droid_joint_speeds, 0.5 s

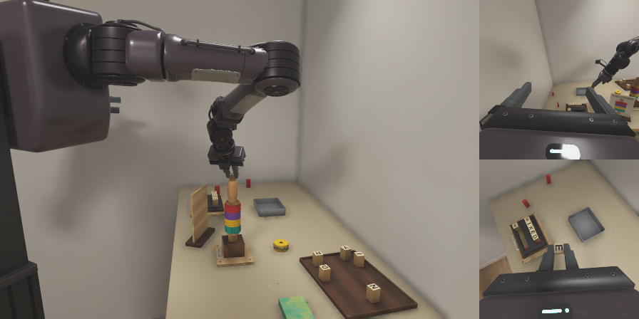R joints 84 58 -108 111 -36 -32 -64, 552 -195 169, 58 12 -80, 21 -98 0, 19. L joints -20 31 36 133 -57 12 -142, 451 217 399, 70 -71 -7, -70 -67 -24, 110. Torso joints 826. Base. Camera -397 -720 475, 86 45 -23, 46 -89 0

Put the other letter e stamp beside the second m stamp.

[-0.10, -0.75, -0.04, -0.64, 0.21, 0.37, -0.40, 1.00, 0.00, 0.00, 0.00, 0.00, 0.00, 0.00, 0.00, 0.00, 0.000, 0.000, 0.000, 0.000]
